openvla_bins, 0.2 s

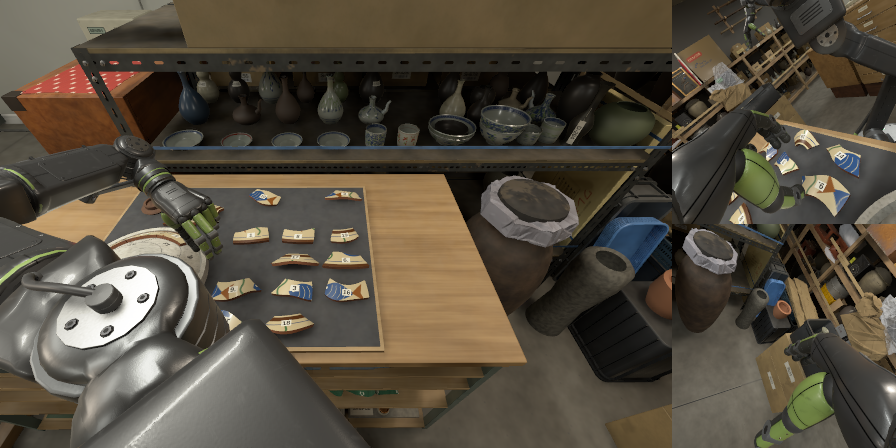R 470 242 85, 0 70 72, 71 -50 49, 96, tips 15 -12 123, 21 106 124, 4 106 125, -13 107 122, -28 104 102. L -264 49 572, 31 83 46, -77 -7 64, 56, tips 15 -11 124, 24 -82 125, 6 -82 125, -10 -40 66, -21 -39 59. Base. Head 46 46. Camera 593, 0 -70 -72

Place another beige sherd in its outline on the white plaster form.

128 128 128 128 128 128 255 128 128 128 128 128 128 128 128 128 128 128 128 128 128 128 170 122 137 137 157 155 149 128 128 128 128 128 128 128 128 128 128 128 128 128 128 128 128 128 128 128 128
